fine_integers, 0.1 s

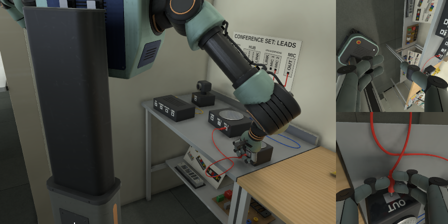R 362 -424 33, 35 25 -90, 56 72 41, 4, tips 0 -12 131, 12 8 131, -12 9 131. L 374 346 179, 13 -57 -81, 59 -62 52, 30, tips 0 24 146, 12 -23 147, -12 -23 147. Base. Camera -600 -439 608, 87 32 -39, 36 -93 3
36242,-42400,3253,9580,26768,5264,389,0,-1205,13068,1152,842,13114,-1151,946,13124,37397,34584,17869,23830,8334,-930,2960,0,2392,14563,1151,-2277,14679,-1152,-2277,14678,0,0,0

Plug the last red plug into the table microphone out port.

36202,-42628,3222,9743,27657,3018,0,0,245,11962,1151,-439,12248,-1152,-299,12342,37385,34576,17867,23820,8339,-940,3025,0,2436,14596,1152,-2312,14688,-1151,-2312,14688,1,3,1
